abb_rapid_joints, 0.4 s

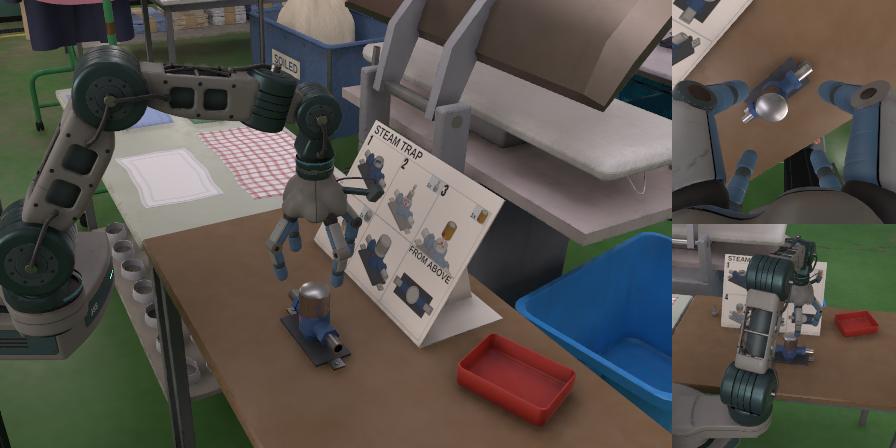R joints 55 -70 23 85 1 71 162, 562 -31 181, 1 0 -100, -84 -54 0, 107, tips 0 -63 158, 63 0 158, 0 63 158, -63 0 158. Torso joints 559. Base. Camera 565 -1011 799, 3 87 -49, 100 -2 2
MoveAbsJ [55.2,-70.0,23.1,85.1,0.7,71.4,161.6], vmax, fine, tool0;
g_MoveTo 107.3;
Set_thumb [0.0,-63.5,157.7];
Set_index [62.8,0.0,157.7];
Set_middle [0.0,62.8,157.7];
Set_ring [-62.9,0.0,157.6];
Set_torso [559.5];
Set_base [0.0,0.0,0.0];

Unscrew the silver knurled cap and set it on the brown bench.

MoveAbsJ [53.9,-69.2,26.6,85.7,-0.1,67.8,163.9], vmax, fine, tool0;
g_MoveTo 108.0;
Set_thumb [0.0,-64.0,157.7];
Set_index [63.3,0.0,157.6];
Set_middle [0.0,63.3,157.6];
Set_ring [-63.3,0.0,157.6];
Set_base [0.1,0.0,0.0];
